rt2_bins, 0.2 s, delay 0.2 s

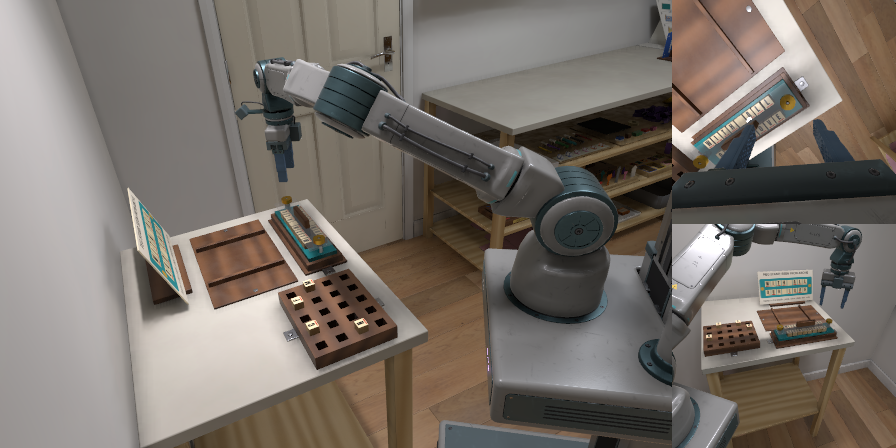R 628 -287 148, 1 0 -100, 10 -99 0, 69. Base. Camera 243 714 615, 23 -83 -51, -97 -22 -8

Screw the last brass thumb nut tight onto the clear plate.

0 120 132 143 129 128 128 62 128 128 128
